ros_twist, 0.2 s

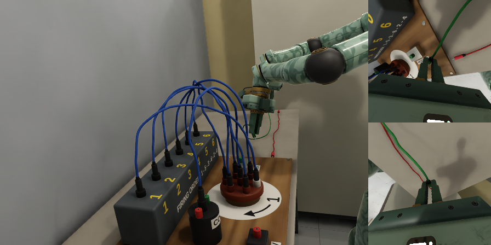R 539 -182 915, 8 -24 -97, 96 -23 14, 10. L 544 243 915, 16 39 -91, -69 -62 -38, 10. Base. Camera 370 1206 1266, 40 -87 -29, -92 -38 -14

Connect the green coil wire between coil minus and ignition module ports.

right_twist: {linear: {x: -0.008, y: 0.129, z: 0.058}, angular: {x: 0.43, y: -0.12, z: -0.11}}
right_gripper: {position: 0.000}
left_twist: {linear: {x: -0.036, y: 0.098, z: 0.124}, angular: {x: -0.30, y: -0.37, z: 0.42}}
left_gripper: {position: 0.000}
cmd_vel: {linear: {x: 0.000, y: 0.000}, angular: {z: 0.00}}
